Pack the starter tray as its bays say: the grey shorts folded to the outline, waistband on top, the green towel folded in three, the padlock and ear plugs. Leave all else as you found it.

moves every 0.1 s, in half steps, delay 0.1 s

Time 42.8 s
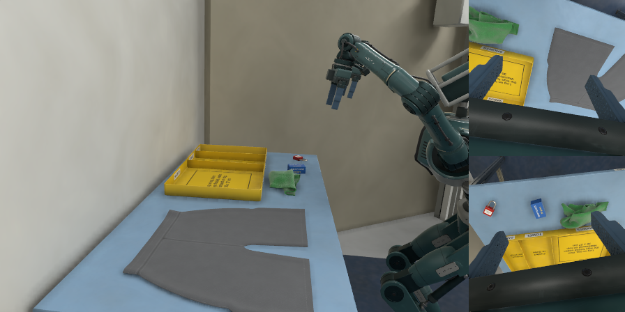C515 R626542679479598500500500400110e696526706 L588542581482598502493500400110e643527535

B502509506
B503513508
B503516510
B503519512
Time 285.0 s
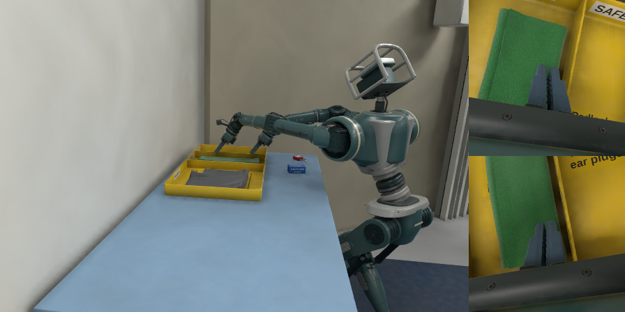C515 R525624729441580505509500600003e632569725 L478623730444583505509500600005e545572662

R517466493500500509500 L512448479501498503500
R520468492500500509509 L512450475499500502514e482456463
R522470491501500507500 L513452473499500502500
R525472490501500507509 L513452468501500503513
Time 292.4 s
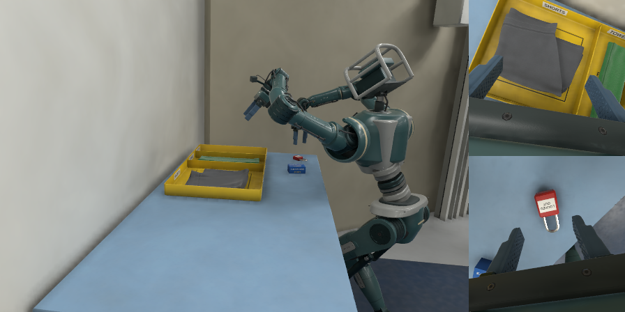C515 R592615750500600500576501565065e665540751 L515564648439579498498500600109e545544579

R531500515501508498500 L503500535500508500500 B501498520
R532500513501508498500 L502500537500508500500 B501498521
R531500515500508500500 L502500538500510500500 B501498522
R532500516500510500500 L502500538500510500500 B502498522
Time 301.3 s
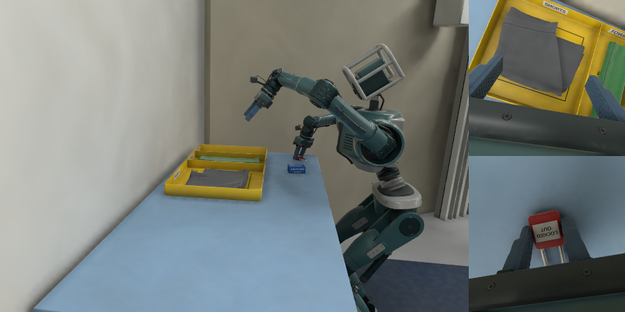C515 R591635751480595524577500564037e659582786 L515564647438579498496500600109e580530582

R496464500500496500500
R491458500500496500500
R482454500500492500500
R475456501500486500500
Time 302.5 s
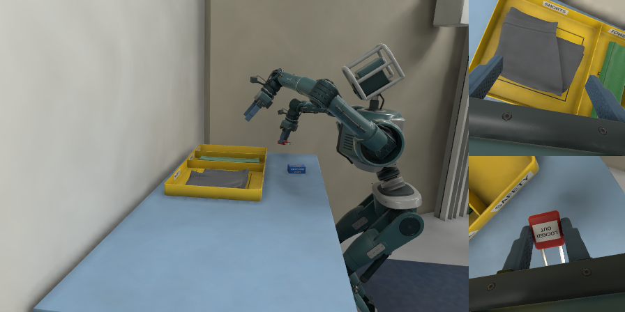C515 R566614752474595517555500583037e642568786 L515564647438579497496500600109e580530582

R432498503499484502500e458470486
R431498505499486502500e456476486
R431500505502486501500
R431500505502484501500
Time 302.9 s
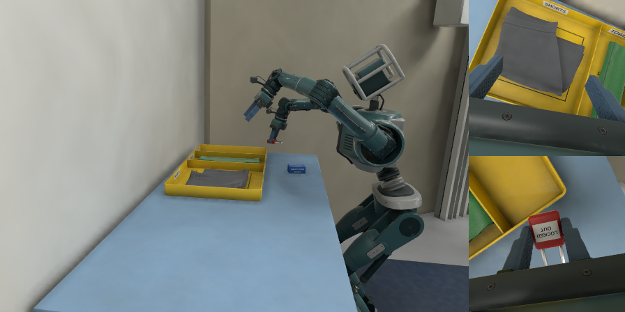C515 R552613753473595514545500589037e632563783 L515564647438579497496500600109e580530582

R429500504499484502500
R429500504499484502500
R429502504499486502500
R431502505500486500500
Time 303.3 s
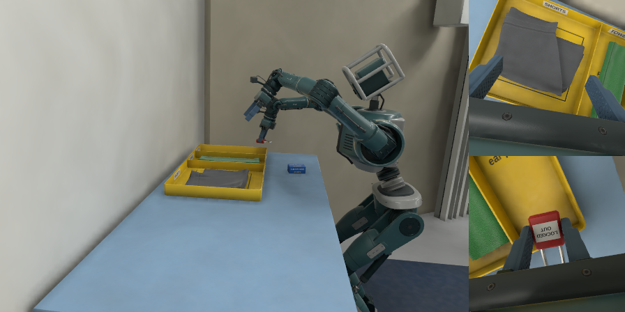C515 R537614754471595510534500594037e621560779 L515564647438579497496500600109e580530582

R431500505500484500500
R431500505501484503500e450492470
R431502505501486503500
R433502506502486501500
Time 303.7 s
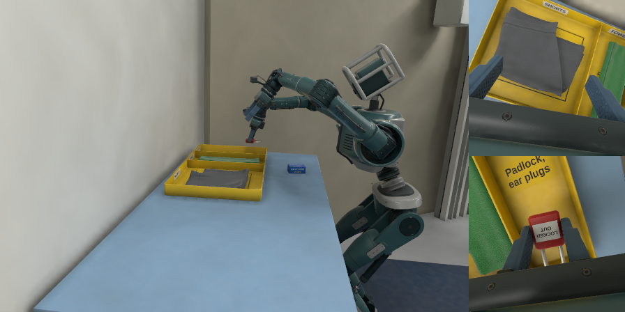C515 R522614756470595507523500597037e610559773 L515564647438579497496500600109e580530582

R435508507500488500500
R435512507499492502500
R437520506499494502500
R442522506
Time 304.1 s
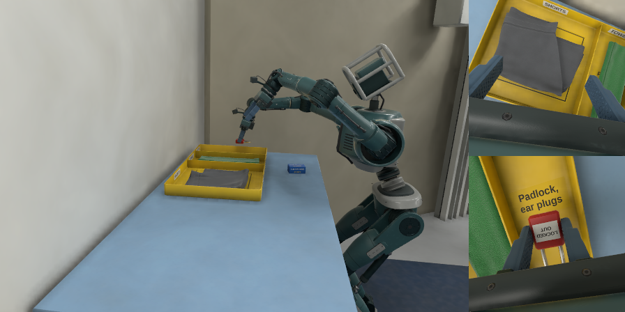C515 R508616757470595504515500599037e599561765 L515564647438579497496500600109e580530582

R448524506502496501500
R455522505502496501500
R464518505
R473514505500498500500
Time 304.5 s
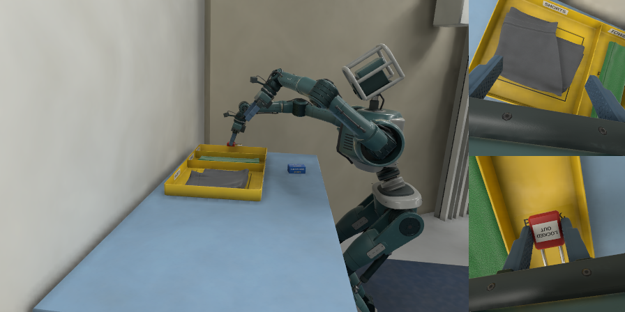C515 R497621758469595504512500599037e589566755 L515564647438579497496500600109e580530582

R483510503
R490506502
R496502500
hold
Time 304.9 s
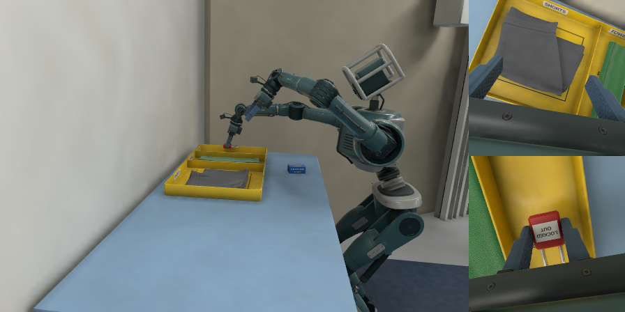C515 R493623759470595503511500599037e584569748 L515564647438579497496500600109e580530582

hold
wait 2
R500500500
R498502499
R496506498
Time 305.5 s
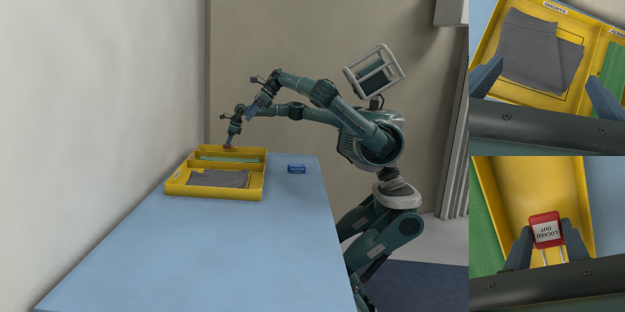C515 R493623759469595503511500599037e584569748 L515564647438579498496500600109e580530582

R497510496
R497510496499498502500
R499510497
R499510497
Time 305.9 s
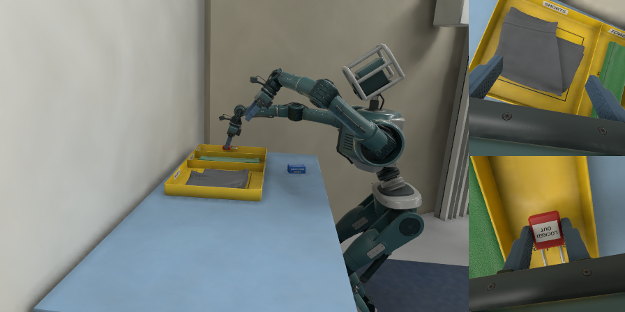C515 R492625758469595503510500599037e583570747 L515564647438579498496500600109e580530582

R497512496
R497512496
R499512497
R499510497
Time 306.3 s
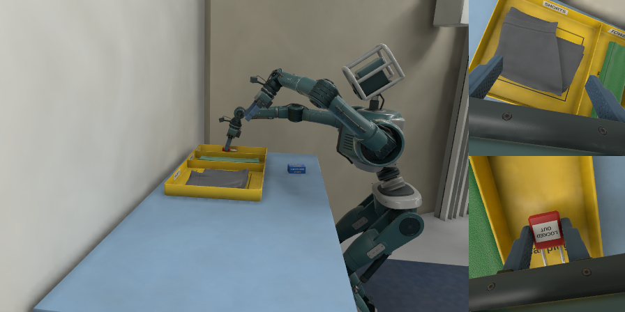C515 R492628757469595503510500600037e583572747 L515564647438579498496500600109e580530582

R498510499
R496510498
R498510499
R499512497
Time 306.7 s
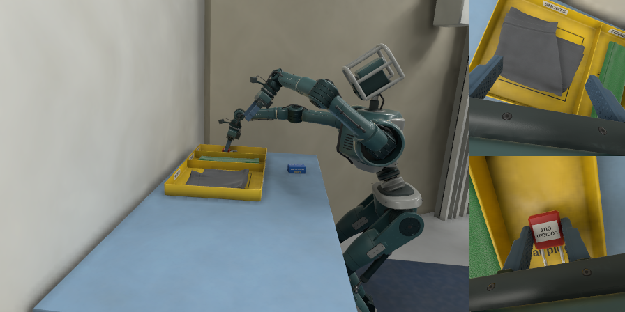C515 R491630757469595503510500600037e583573746 L515564647438579498496500600109e580530582

R500512500
R498512499
R498510499
R500510500
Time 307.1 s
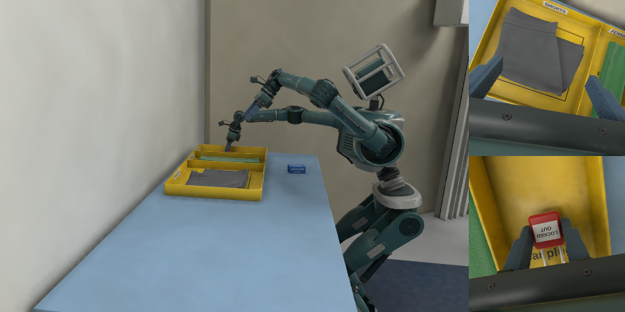C515 R491633757469595503510500600037e582574746 L515564647438579498496500600109e580530582

R502510501
R502512501
R500510500
R500500500
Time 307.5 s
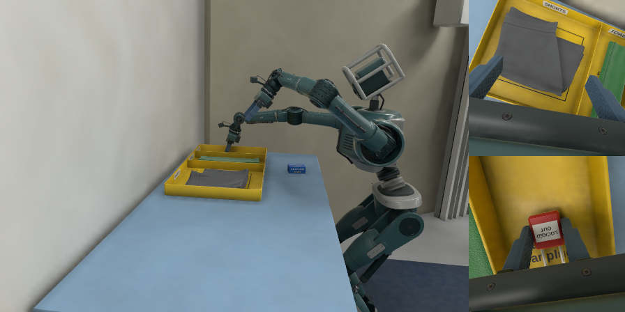C515 R491635757469595503510500600037e582575746 L515564647438579498496500600109e580530582

hold
hold
hold
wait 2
R500500500500500500517
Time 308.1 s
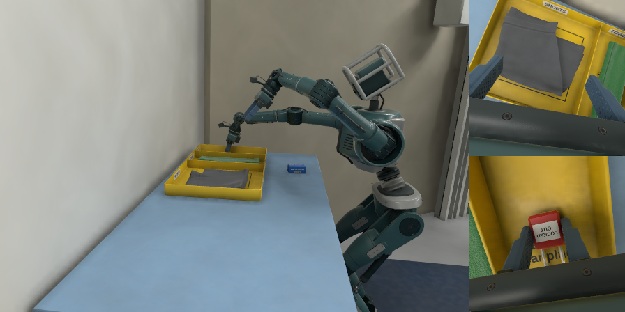C515 R491635757469595503510500600037e582575746 L515564647438579498496500600109e580530582

hold
hold
hold
hold
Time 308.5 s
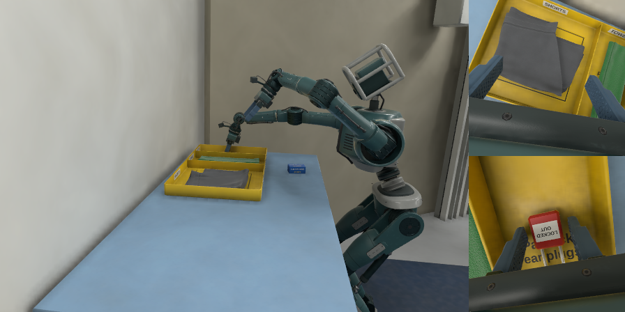C515 R491635757469595503510500600054e582575746 L515564647438579498496500600109e580530582

hold
R500496500
R500490500
R504480500
R507472499
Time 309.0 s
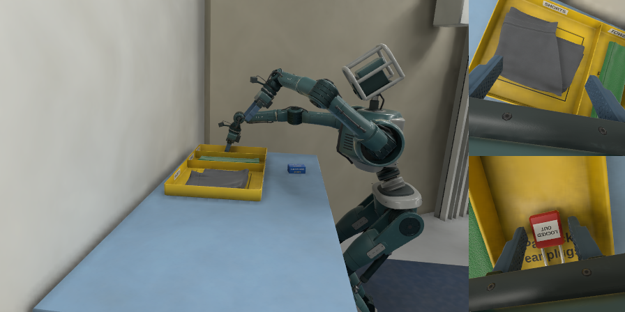C515 R491633757469595503510500600054e582575746 L515564647438579498496500600109e580530582

R510464498501500498500
R515458496500500496503
R525448490500500496500
R536444484500498496500
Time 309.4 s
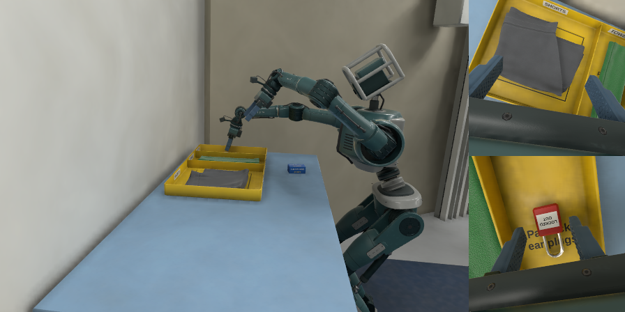C515 R494625756470595503510500600057e584570749 L515564647438579498496500600109e580530582

R548442479500498496500
R556448476499498493504
R558460472499498493500
R558472472499498493500
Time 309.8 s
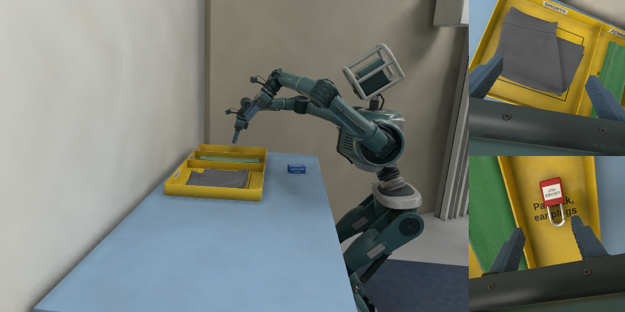C515 R504614751474596503509500600061e592562758 L515564647438579498496500600109e580530582

R558482468499498493500
R557486463500498491504
R558488457500496491500
R556490452499496493500
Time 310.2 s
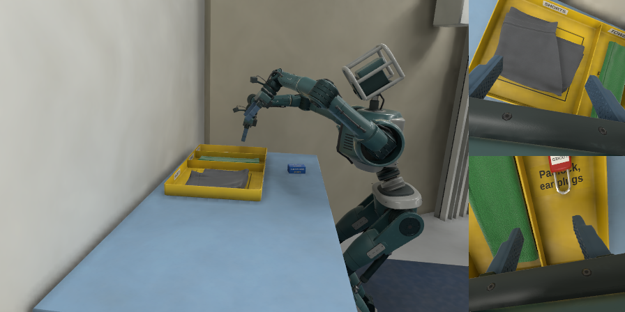C515 R516610744479598502507499600065e599558764 L515564647438579498496500600109e580530582

R557492450499496493500
R557492445499498493505e516482508
R558492444500498491500
R557494441500496491500
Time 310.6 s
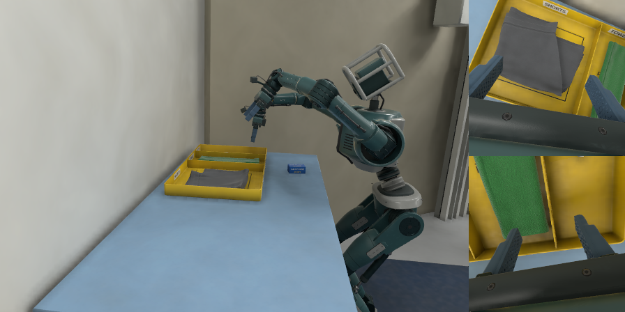C515 R528608733483599501505499600070e604555767 L515564647438579498496500600109e580530582

R557496441497496492500
R558496444499498493504
R559496446499498493500
R559498446500496491500
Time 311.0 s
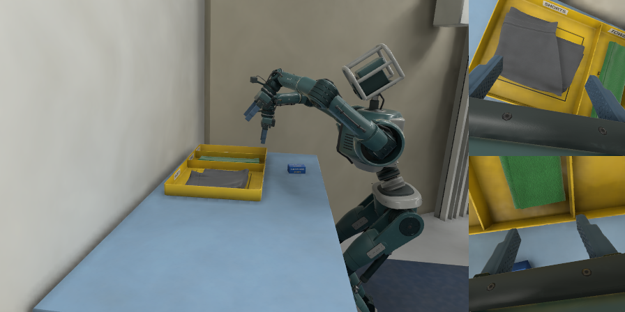C515 R540607721488599501503499600074e605553767 L515564647438579498496500600109e580530582

R559500451499496493500
R560502453499498493500
R562506454499498493500e504488497
R560508453
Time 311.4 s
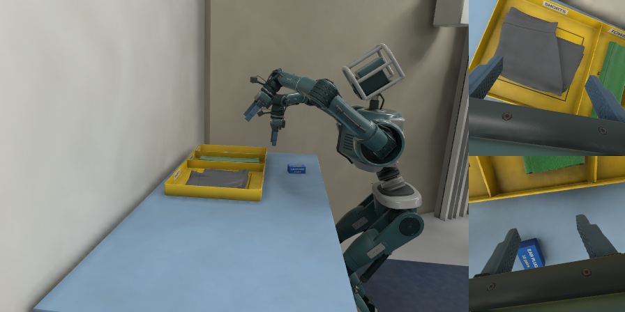C515 R553607710493600500501500600074e606552767 L515564647438579498496500600109e580530582

R562510454500498496500
R561512456501496494500
R557514459501496494500
R557514461500498496500
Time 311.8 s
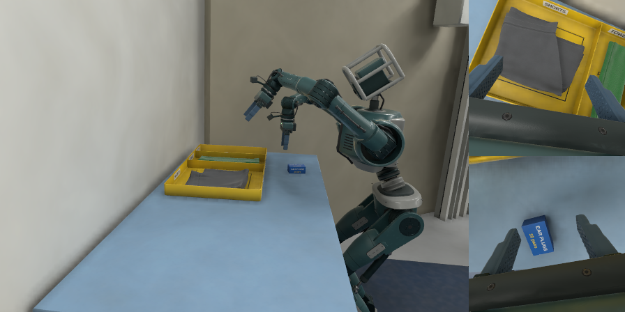C515 R566609701496600500499499600074e605549766 L515564647438579498496500600109e580530582

R550512464500498496500
R543512470498498495500
R534512476
R528510483e495492491
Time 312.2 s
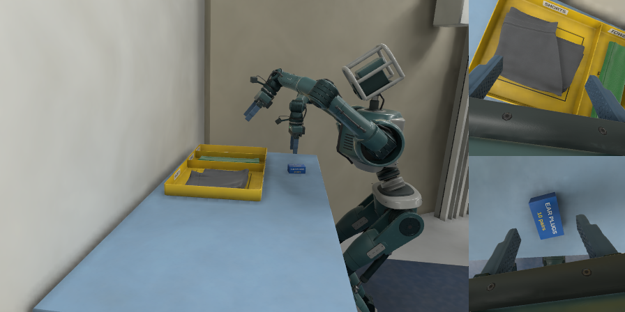C515 R576612694499600500498500600074e603549764 L515564647438579498496500600109e580530582

R519506489501498498500
R511502492
hold
R501500498
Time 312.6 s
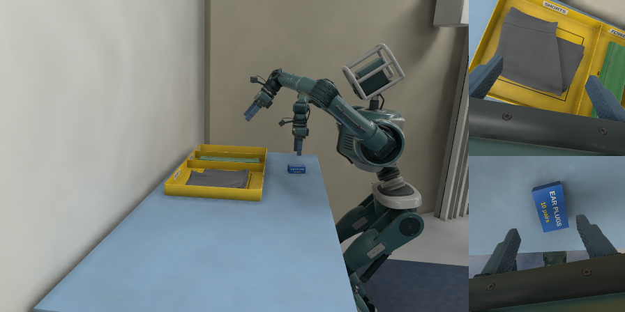C515 R579613691500600500497500600074e602547762 L515564647438579498496500600109e580530582

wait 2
R499504502
R500510504
R502518505
R501524507
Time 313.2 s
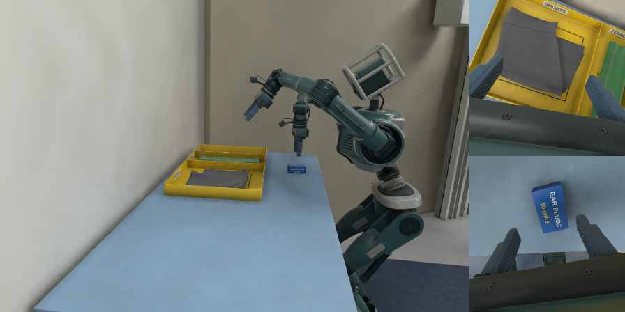C515 R579614692500600500497500600074e602548762 L515564647438579498496500600109e580530582

R499530506
R499532506500500500497
R500532504
R500530504500498500496
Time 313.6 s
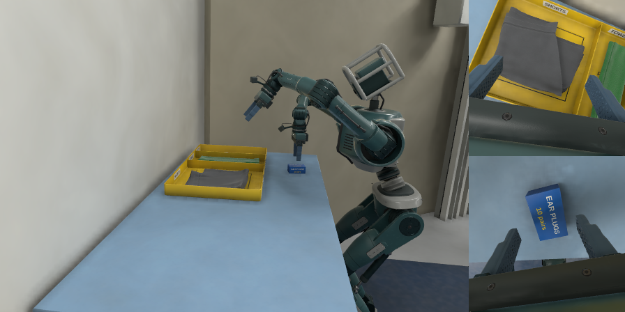C515 R579621693500600500497500600071e601551763 L515564647438579498496500600109e580530582

R501532503
R500532500
R500532500
R500532500500500500496
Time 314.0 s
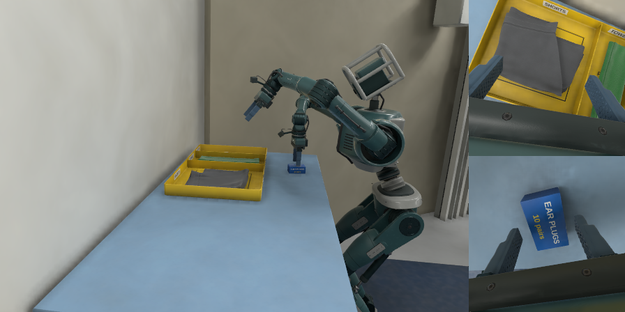C515 R579627693500600500496500600070e600554763 L515564647438579498496500600109e580530582

R500532500
R500528500e495506497
R500520500
R498512499
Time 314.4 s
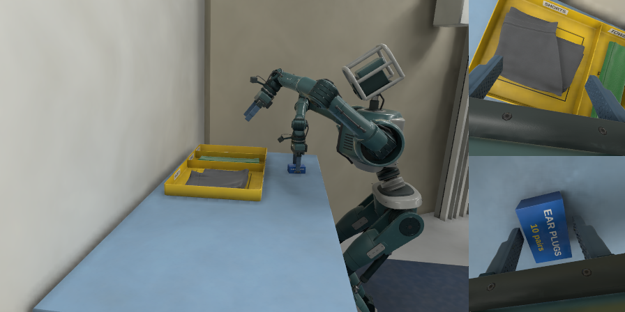C515 R580634693500600500496500600066e598557763 L515564647438579497496500600109e580530582

hold
R500502500
hold
hold
R500500500500500500497
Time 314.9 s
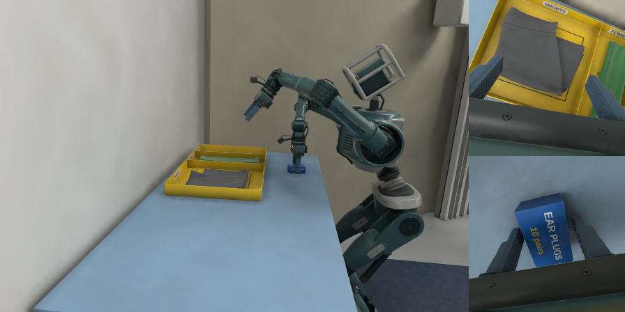C515 R580635693500600500496500600066e598557762 L515564647438579498496500600109e580530582

R500500500500500500496
hold
R500500500500500500497
hold
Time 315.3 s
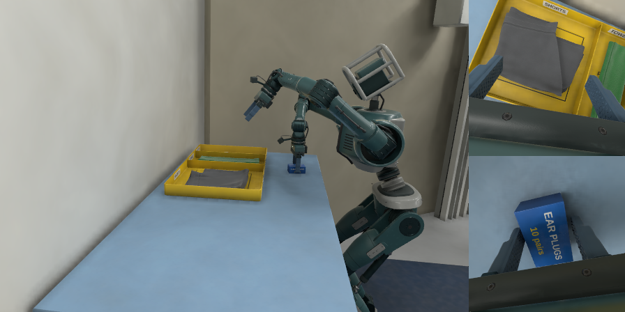C515 R580635693500600500496500600059e598557762 L515564647438579498496500600109e580530582

R500500500500500500497
hold
R500500500500500500497
hold
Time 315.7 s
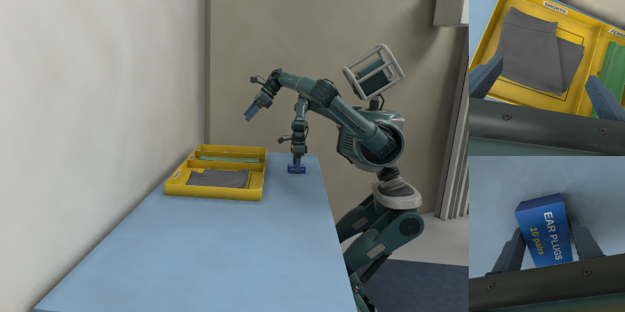C515 R580635693500600500496500600053e598557762 L515564647438579498496500600109e580530582

R500500500500500500497
hold
R500500500500500500497
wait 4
R500496500
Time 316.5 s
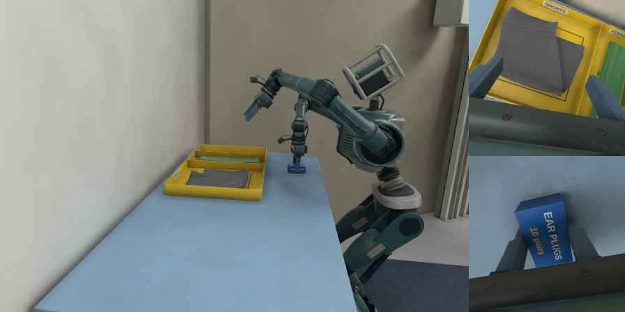C515 R580635693500600500496500600049e598557762 L515564647438579498496500600109e580530582

R500490500
R499480502
R496472503499502502500
R495462506
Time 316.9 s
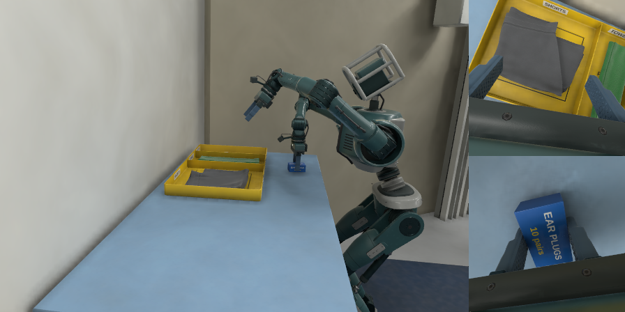C515 R579632694500600500496500600049e598556763 L515564647438579498496500600109e580530582

R493458510
R488458516498502499500
R480460524
R473462534500504500500
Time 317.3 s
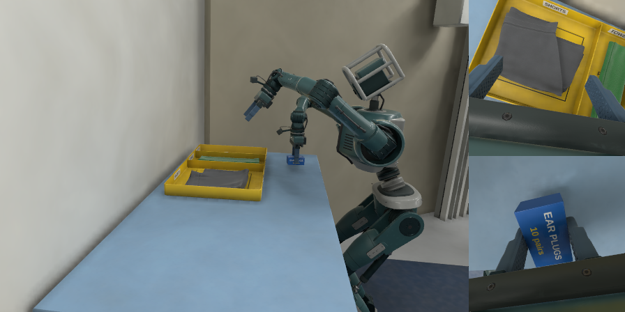C515 R577623696500600499497501600049e602554765 L515564647438579498496500600109e580530582

R466466539
R460470547500504500500
R457474553
R457480553500504500500e520500514
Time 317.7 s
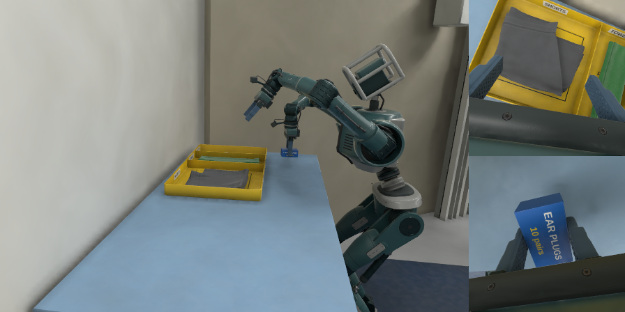C515 R570616705500600499500501600049e607554769 L515564647438579498496500600109e580530582

R455486552e514498509
R456494550502504501500
R459498549502504501500
R459500549500504500500
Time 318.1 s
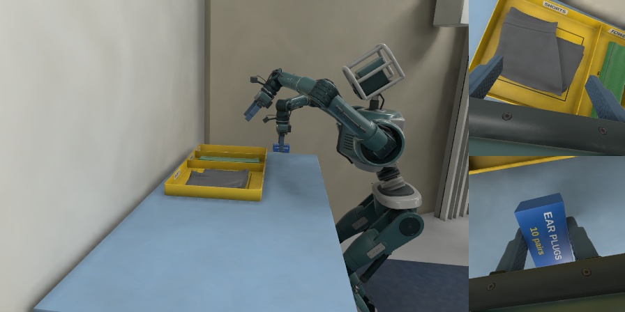C515 R561614716500600499502501600049e611554772 L515564647438579498496500600109e580530582

R458500551500504500500
R458502551500504500500
R458502551
R456500550502504501500
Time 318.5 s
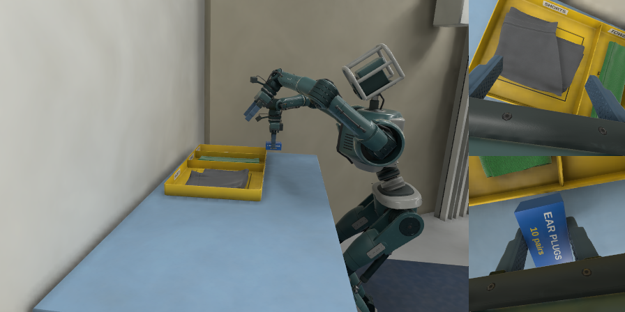C515 R552614727500600499505501600049e611556773 L515564647438579498496500600109e580530582

R456500550502504501500
R457502548500504500500
R457502548
R456500546499504502500
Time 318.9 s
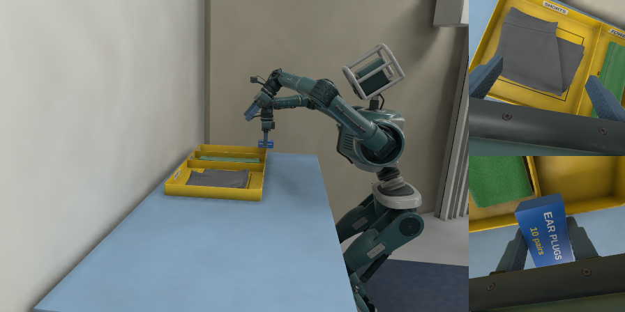C515 R543615737501600499508501600049e610558772 L515564647438579498496500600109e580530582

R458502542
R460508538502502501500
R460518536502502501500
R463526531e478506485
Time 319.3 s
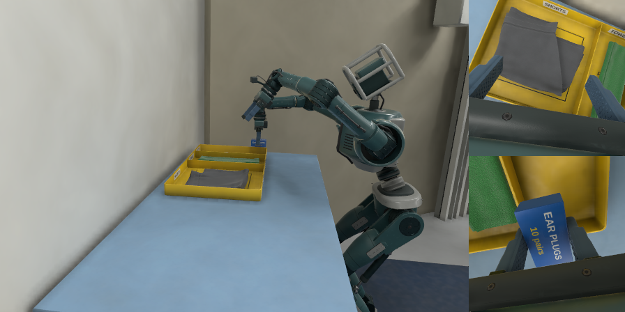C515 R534616746500600499510501600049e606559770 L515564647438579498496500600109e580530582

R469530527500502500500
R475528519
R481524516
R487516509
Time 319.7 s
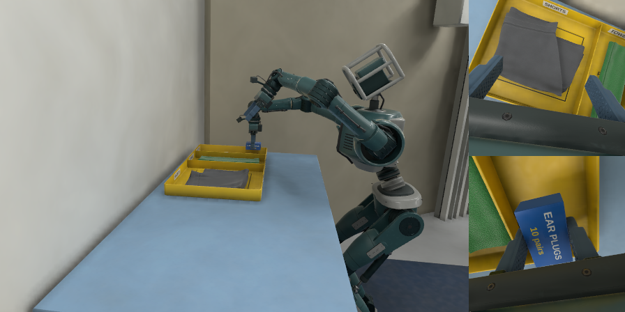C515 R528622752501600499511501599049e601561767 L515564647438579498496500600109e580530582

R490508506
R496504503
hold
hold
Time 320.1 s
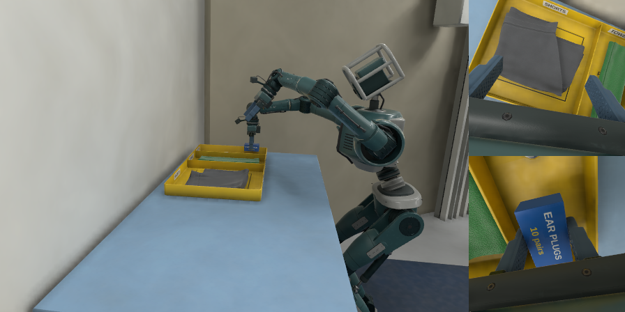C515 R526624753500600499510501599049e600562766 L515564647438579498496500600109e580530582

hold
R500500500500502500500
R500502500
R500504500
R500508500
R500510500
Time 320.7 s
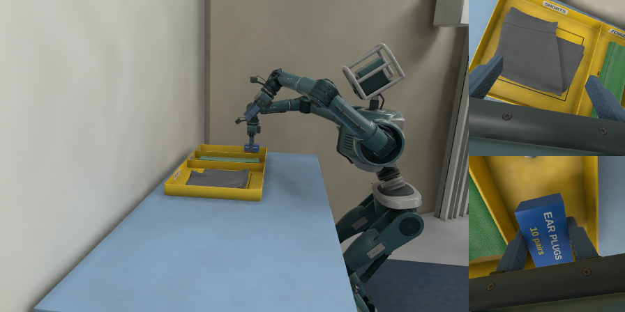C515 R526624753500600499511501599049e600562766 L515564647438579498496500600109e580530582

R500510500
R500510500
R498512499
R498512499
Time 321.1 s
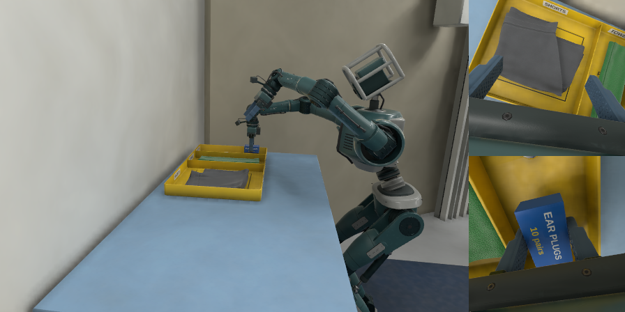C515 R526626753500600500511500599049e600563766 L515564647438579498496500600109e580530582

R500512500
R500512500
R500512500
R500512500
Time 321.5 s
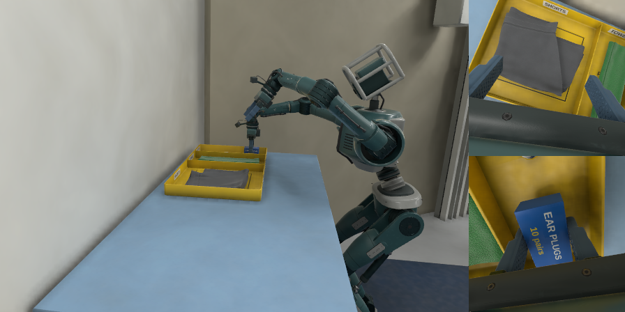C515 R526629753500600500511500599049e599564766 L515564647438579498496500600109e580530582

R500512500
R500512500
R498510499
R498510499
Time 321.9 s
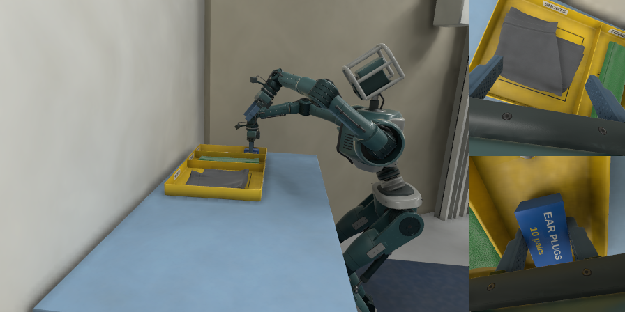C515 R526631753500600499511500599049e599565766 L515564647438579498496500600109e580530582

R500512500502500501500
R500512500
R500510500
R500506500
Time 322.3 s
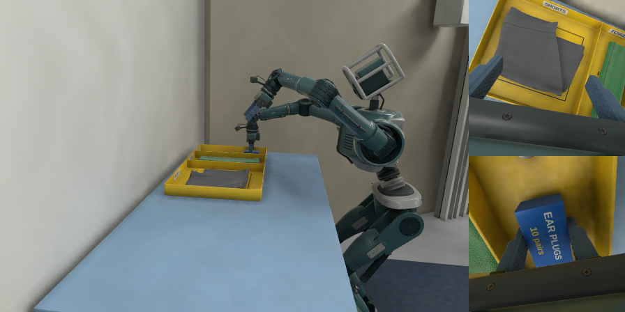C515 R526634753500600500511500599049e599566766 L515564647438579498496500600109e580530582

R500500500
hold
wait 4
R500500500500500500517
hold
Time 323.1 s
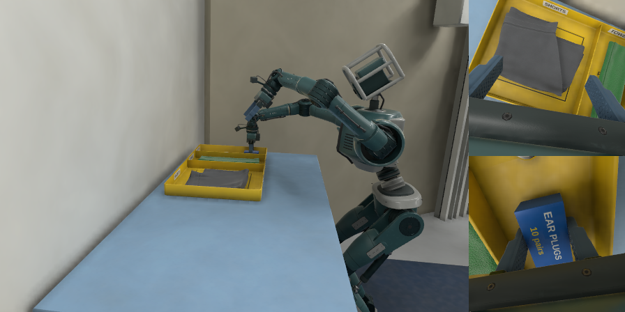C515 R526634753500600500511500599050e599567766 L515564647438579498496500600109e580530582

hold
hold
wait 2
R500496500
R500490500 L503498499
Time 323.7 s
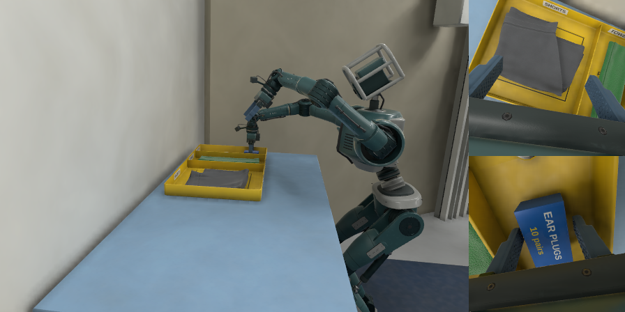C515 R526634753500600500511500599066e599567766 L515564647438579498496500600109e580530582

R500480500 L505498498499502502500
R501472498 L507496495501502503500
R501462498 L508496493501502503500
R500456500499500502504 L510494494500502504500
